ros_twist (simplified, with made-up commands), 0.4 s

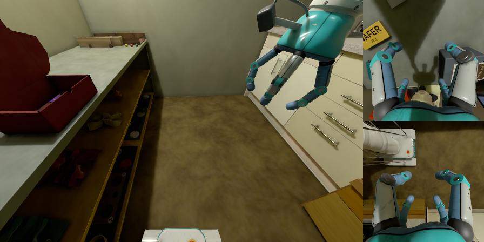R 380 -186 138, -3 18 -98, 71 -69 -15, 66, tips 0 -40 123, 39 0 123, 0 40 123, -40 0 123. L 88 599 124, 0 -1 -100, 68 -73 0, 106, tips 0 60 123, 60 0 123, 0 -60 124, -60 0 123. Base. Head 0 43. Camera 159 0 269, 73 0 -68, 0 -100 0

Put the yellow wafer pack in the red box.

right_twist: {linear: {x: 0.000, y: 0.000, z: 0.000}, angular: {x: 0.00, y: 0.00, z: 0.00}}
right_gripper: {position: 0.066}
right_thumb: {thumb_x: 0.000, thumb_y: 0.000, thumb_z: 0.000}
right_index: {index_x: 0.000, index_y: 0.000, index_z: 0.000}
right_middle: {middle_x: 0.000, middle_y: 0.000, middle_z: 0.000}
right_ring: {ring_x: 0.000, ring_y: 0.000, ring_z: 0.000}
left_twist: {linear: {x: -0.028, y: 0.212, z: -0.034}, angular: {x: 0.01, y: -0.01, z: 0.59}}
left_gripper: {position: 0.107}
left_thumb: {thumb_x: 0.000, thumb_y: 0.000, thumb_z: 0.000}
left_index: {index_x: 0.000, index_y: 0.000, index_z: 0.000}
left_middle: {middle_x: 0.000, middle_y: 0.000, middle_z: 0.000}
left_ring: {ring_x: 0.000, ring_y: 0.000, ring_z: 0.000}
cmd_vel: {linear: {x: 0.000, y: 0.000}, angular: {z: 0.000}}
head: {pan: 0.00, tilt: 0.00}
